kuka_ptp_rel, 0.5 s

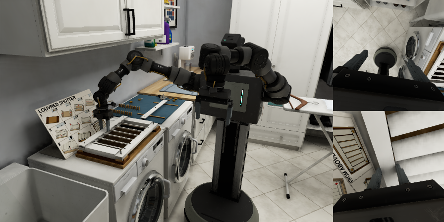R joints -47 129 6 77 -47 34 104, 481 -643 77, 0 0 -100, -11 99 0, 39. L joints 133 -16 -148 46 -75 76 139, 605 59 335, 0 0 -100, 0 -100 0, 110. Torso joints 689. Base. Camera 1416 300 692, -82 -45 -37, -48 88 0

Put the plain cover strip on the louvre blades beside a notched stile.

R: PTP_REL {A1 -0.75, A2 -0.14, A3 0.08, A4 -0.58, A5 0.44, A6 0.08, A7 -0.17}
R: GRIP(30.6)
L: PTP_REL {A1 -0.03, A2 -0.17, A3 -0.28, A4 -0.14, A5 0.20, A6 0.26, A7 0.11}
